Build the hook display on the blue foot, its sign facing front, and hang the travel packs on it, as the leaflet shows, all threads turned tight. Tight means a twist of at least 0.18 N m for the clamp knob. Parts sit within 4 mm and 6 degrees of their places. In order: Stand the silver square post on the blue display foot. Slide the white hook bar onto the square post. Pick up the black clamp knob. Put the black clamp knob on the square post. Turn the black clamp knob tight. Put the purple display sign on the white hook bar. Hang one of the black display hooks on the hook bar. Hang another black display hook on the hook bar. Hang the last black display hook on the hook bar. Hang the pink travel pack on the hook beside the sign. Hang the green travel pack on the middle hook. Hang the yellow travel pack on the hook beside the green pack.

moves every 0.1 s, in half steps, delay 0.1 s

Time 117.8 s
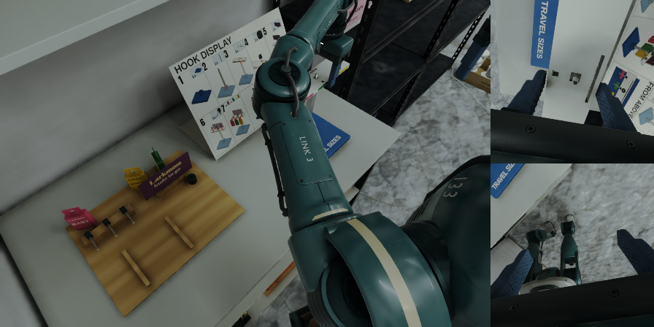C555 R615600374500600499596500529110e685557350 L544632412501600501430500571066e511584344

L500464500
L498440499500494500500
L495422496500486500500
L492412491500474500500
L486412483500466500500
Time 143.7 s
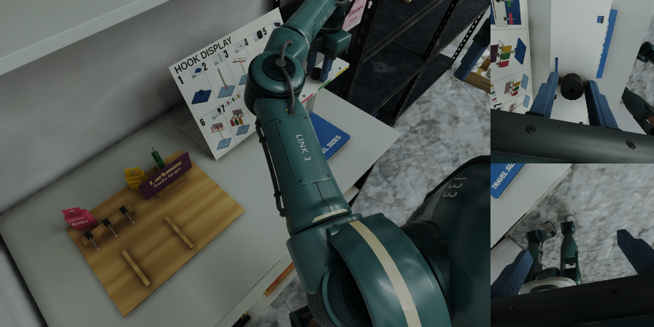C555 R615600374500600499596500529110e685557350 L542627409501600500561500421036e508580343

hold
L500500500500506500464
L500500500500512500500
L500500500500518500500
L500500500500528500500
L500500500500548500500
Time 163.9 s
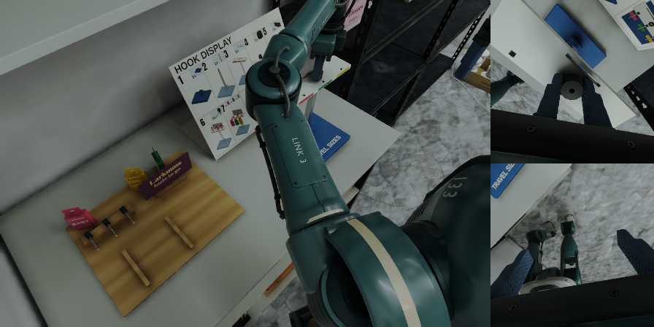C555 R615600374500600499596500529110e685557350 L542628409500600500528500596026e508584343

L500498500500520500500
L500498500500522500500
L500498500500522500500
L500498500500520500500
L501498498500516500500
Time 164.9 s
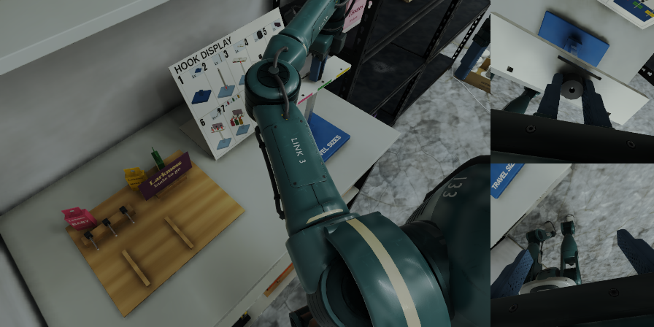C555 R615600374500600499596500529110e685557350 L542628409500600500554500584026e507584343

L503498500500508500500
L503498500500508500500
L500498500500508500500
L500498500500508500500
L500498500500508500500
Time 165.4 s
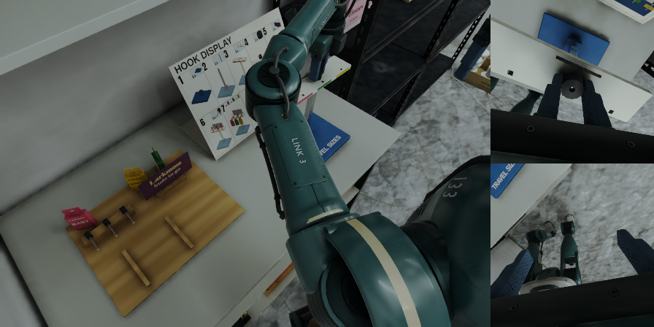C555 R615600374500600499596500529110e685557350 L542627409500600500559500581026e507584344

L500498500500508500500
L500498500500512500500
L500500500500500500500
hold
hold
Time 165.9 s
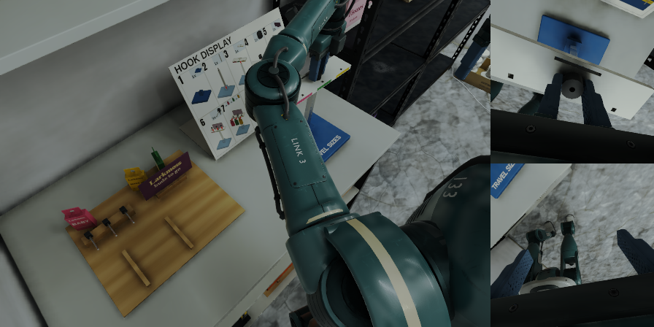C555 R615600374500600499596500529110e685557350 L542628409500600500563500578026e507584343

hold
hold
L500500500500500500512
hold
hold
hold
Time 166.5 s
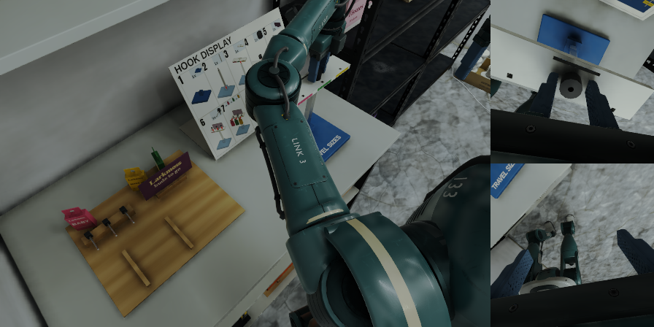C555 R615600374500600499596500529110e685557350 L542627409500600500562500579038e507584344

hold
L500488500
L500468500
L495456493500498500500
L487460484498494499500
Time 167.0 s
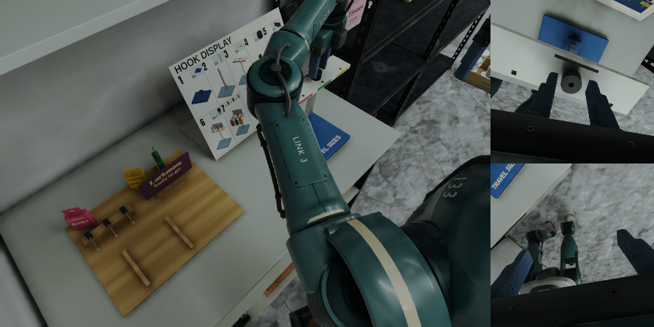C555 R615600374500600499596500529110e685557350 L542623409500600500562500579038e508583343

L472474468500488497500
L454490450500482494500
L440498432500478494500
L432500423498474493500
L430500419497474492500
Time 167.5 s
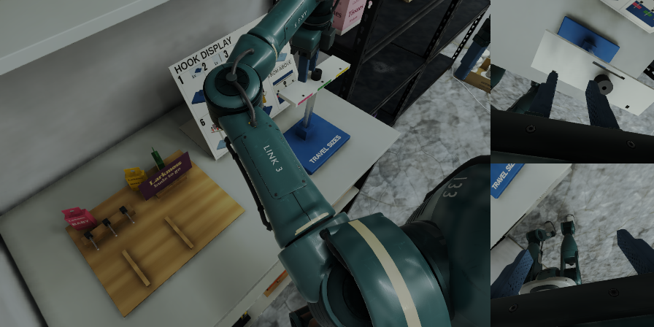C555 R615600374500600499596500529110e685557350 L531619397504600501550498586038e492581337

L427502416497472492500
L427502416497472492500
L427500416498472493500
L429500417498472493500
L429500420497472492500
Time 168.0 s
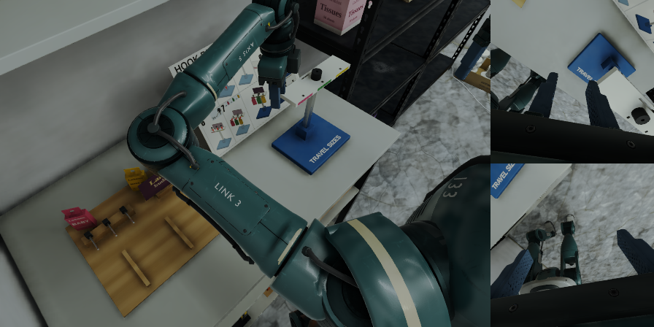C555 R615600374500600499596500529110e685557350 L513619376510599502527496596038e468584318

L429500420497472492500
L427500419495472493500
L427500419497474495500
L429500420498474493500
L428502422498472493500
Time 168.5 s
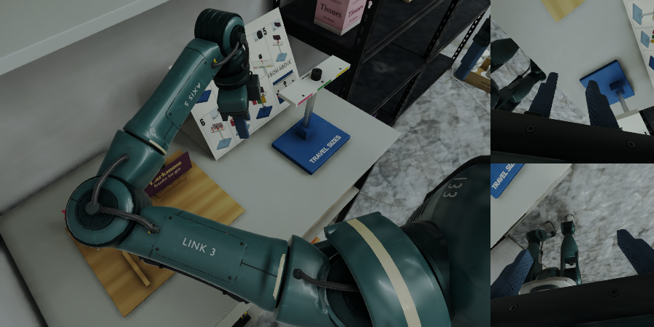C555 R615600374500600499596500529110e685557350 L494619355516599503502496600038e454589293

L425504425498470493500
L419510435499468492500
L413518448499466492500
L410530470499466492500
L410538494499464492500
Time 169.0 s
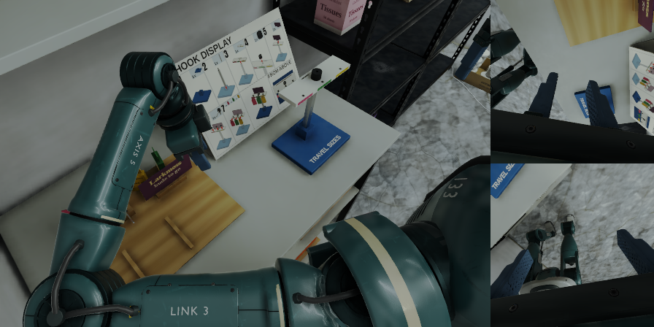C555 R615600374500600499596500529110e685557350 L473621338522597508474498596038e450593266

L412548516501464493500
L418554537502466494500
L423556552502468494500
Re500500500 L430558563504470495500e497502540
L437560567504472495500
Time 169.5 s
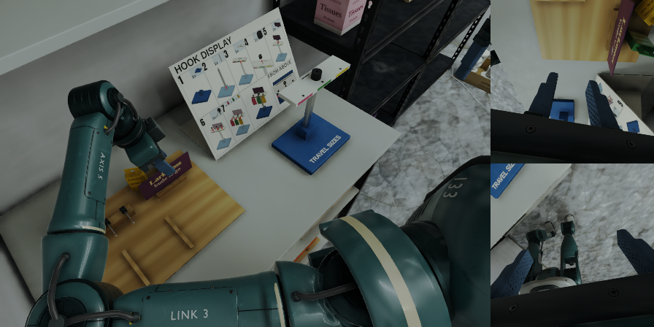C555 R615600374500600499596500529110e685557350 L452634346526595517446500584038e451595262

L441560565505474497500
L452568556504478495500
L462574544504484498500
L479568527503492500500
L493556515502496501500
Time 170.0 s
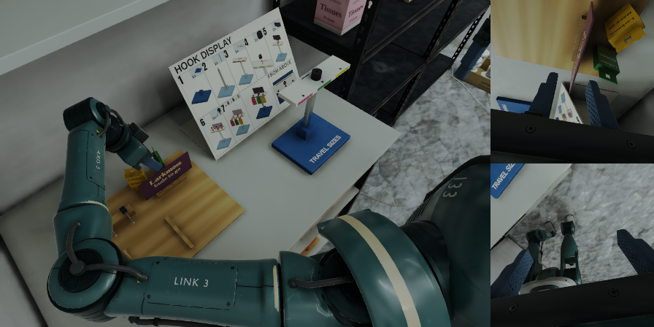C555 R615600374500600499596500529110e685557350 L439652359525594525431500572038e450598274

L498534506
L500516503
hold
hold
L502502501500500500486
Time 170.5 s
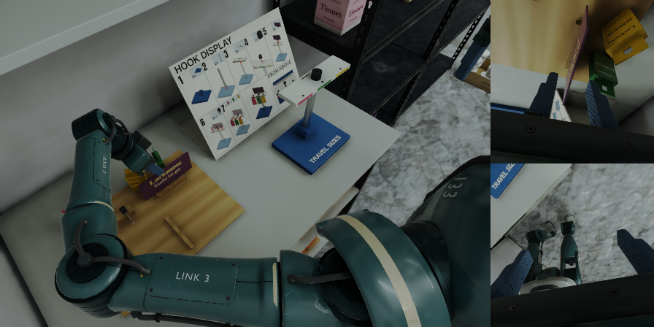C555 R615600374500600499596500529110e685557350 L438658360525594525430499571038e451600276

L505512504
L508526509
L511538512
L511542512
L512546513501500498500
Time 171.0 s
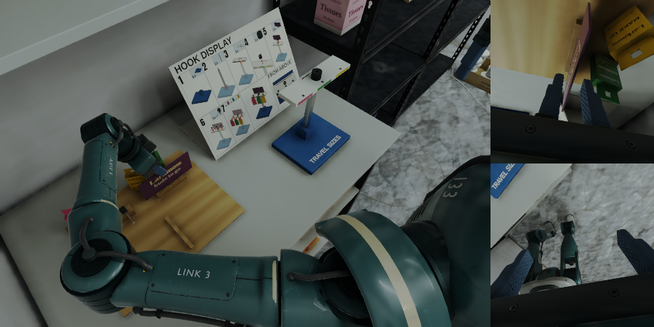C555 R615600374500600499596500529110e685557350 L440664362525594525430499571024e451602278

L512544513
L511538509
L508528507
L505516504
hold
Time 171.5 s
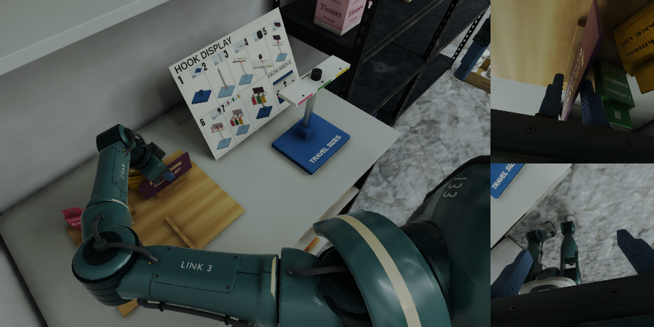C555 R615600374500600499596500529110e685557350 L442673365525593526430499571024e452605281

hold
hold
L500500500500500500477
hold
hold
hold
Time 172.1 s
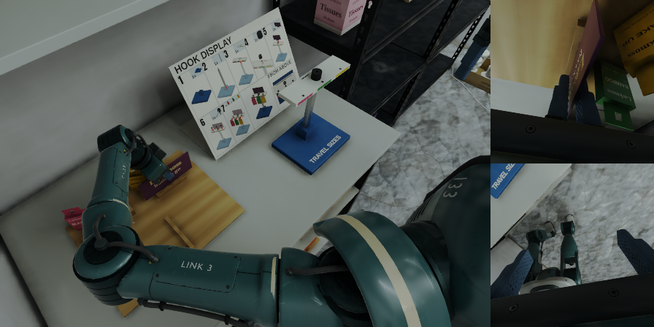C555 R615600374500600499596500529110e685557350 L442674365525593526430499571006e452605281

hold
hold
L500488500
L500470500
L504448498e495478493
L513434498e495472488
